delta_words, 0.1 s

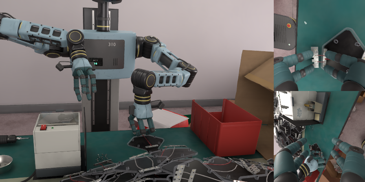R -171 298 942, 28 79 -55, -36 61 70, 60, tips 19 -38 131, 19 38 131, -19 38 131, -19 -37 131. L 33 452 929, 0 100 0, 39 0 -92, 22, tips 19 19 109, 19 -20 109, -19 -19 109, -19 18 109. Camera 456, 1 29 96, 100 -4 0

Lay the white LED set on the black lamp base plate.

R right 0 tipaway 0 open 1t500500500i500500501m500500500r500500500 L down 3 tipaway 0 close 15t500495497i500508496m500507496r500493496
